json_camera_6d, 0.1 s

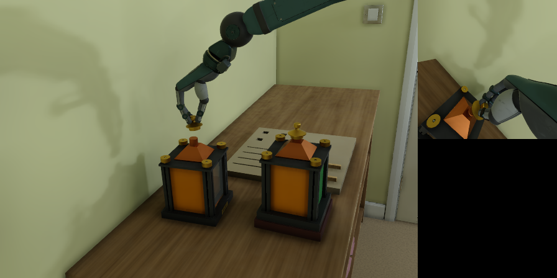R -37 -53 956, 6 92 38, -95 -7 32, 2, tips 15 37 124, 24 56 125, 6 53 124. Base. Camera 1353, -6 -92 -38
{"arm": {"position": [-0.037, -0.053, 0.956], "rotation": [-0.320, 0.384, -0.866, -0.945, -0.068, 0.319], "gripper": 0.002, "thumb": [0.015, 0.037, 0.124], "index": [0.024, 0.056, 0.125], "middle": [0.006, 0.053, 0.124]}, "base": [0.000, 0.000, 0.000]}

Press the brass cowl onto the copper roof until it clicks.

{"arm": {"position": [-0.041, -0.046, 0.955], "rotation": [-0.320, 0.381, -0.867, -0.946, -0.073, 0.317], "gripper": 0.000, "thumb": [0.017, 0.049, 0.120], "index": [0.022, 0.048, 0.122], "middle": [0.006, 0.051, 0.124]}, "base": [0.000, 0.000, 0.000]}
